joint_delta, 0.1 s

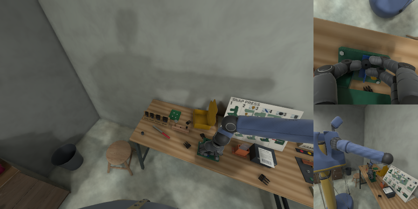R joints 77 51 -113 120 -62 -29 66, 563 -272 34, 10 -1 -99, 2 100 -1, 12, tips 0 -21 158, 15 17 160, -15 10 155. Torso joints 863. Base. Camera 134 10 882, 70 15 -70, 20 -98 0

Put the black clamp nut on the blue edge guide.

R501499501498495506504488t500506497i500496498m500497501
